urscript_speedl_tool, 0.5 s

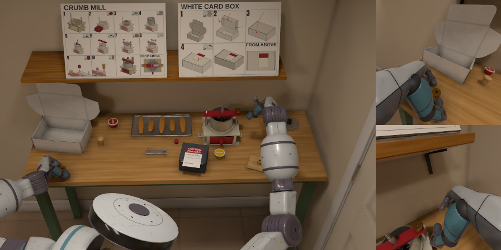R 307 1281 1433, -49 75 44, 65 -3 76, 25, tips 24 26 133, 25 90 135, 9 54 93. L -548 1456 1234, 48 74 47, 68 2 -73, 25, tips 24 -27 133, 25 -90 135, 9 -54 92. Base. Camera 2303, 0 69 72, 100 -1 0

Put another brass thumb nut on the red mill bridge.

speedl(in_tool([0.000, 0.000, 0.000, 0.00, 0.00, 0.00]), a=5) # right
rq_move(201) # right
set_thumb([0.000, 0.000, 0.000]) # right
set_index([0.000, 0.000, 0.000]) # right
set_middle([0.000, 0.000, 0.000]) # right
speedl(in_tool([-0.004, 0.001, 0.011, 0.00, 0.00, 0.00]), a=5) # left
rq_move(202) # left
set_thumb([0.000, 0.000, 0.000]) # left
set_index([0.000, 0.000, 0.000]) # left
set_middle([0.000, 0.000, 0.000]) # left
set_base([0.000, 0.000, 0.000])
